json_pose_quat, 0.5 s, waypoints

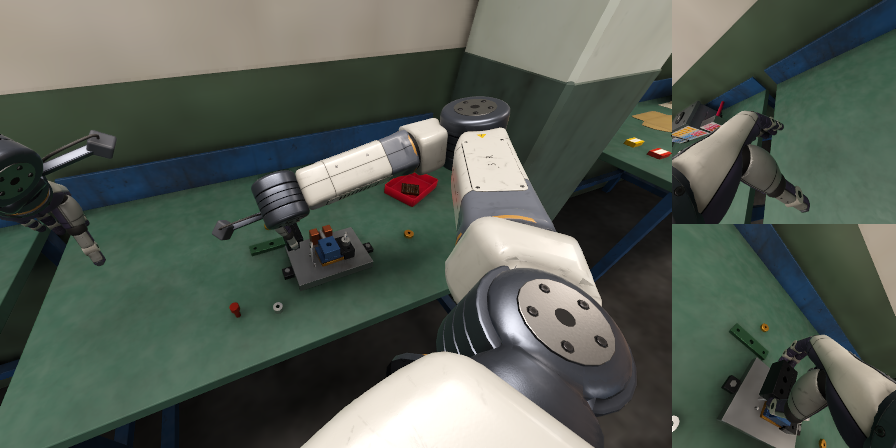R 489 -306 139, -4 -21 -98, 92 -39 5, 50, tips 16 15 124, 23 80 125, 6 80 125, -10 42 56, -22 41 51. L 625 -3 252, 0 0 -100, -100 0 0, 96, tips 15 12 123, 21 -106 124, 4 -106 125, -13 -107 122, -28 -104 102. Base. Head -46 43. Camera 108 -60 584, 51 -53 -68, -72 -69 0
{"right": {"position": [0.489, -0.306, 0.139], "rotation": [0.078, 0.830, 0.547, -0.073], "gripper": 0.050, "thumb": [0.016, 0.015, 0.124], "index": [0.023, 0.080, 0.125], "middle": [0.006, 0.080, 0.125], "ring": [-0.010, 0.042, 0.056], "little": [-0.022, 0.041, 0.051]}, "left": {"position": [0.625, -0.003, 0.252], "rotation": [0.001, 0.707, -0.707, 0.000], "gripper": 0.096, "thumb": [0.015, 0.012, 0.123], "index": [0.021, -0.106, 0.124], "middle": [0.004, -0.106, 0.125], "ring": [-0.013, -0.107, 0.122], "little": [-0.028, -0.104, 0.102]}, "base": [0.000, 0.000, 0.000], "head": [-0.803, 0.752]}

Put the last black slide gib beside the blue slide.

{"right": {"position": [0.469, -0.347, 0.126], "rotation": [0.078, 0.832, 0.544, -0.074], "gripper": 0.035, "thumb": [0.018, 0.047, 0.116], "index": [0.022, 0.063, 0.122], "middle": [0.006, 0.064, 0.121], "ring": [-0.011, 0.042, 0.056], "little": [-0.021, 0.041, 0.051]}, "left": {"position": [0.625, -0.002, 0.253]}, "head": [-0.803, 0.751]}
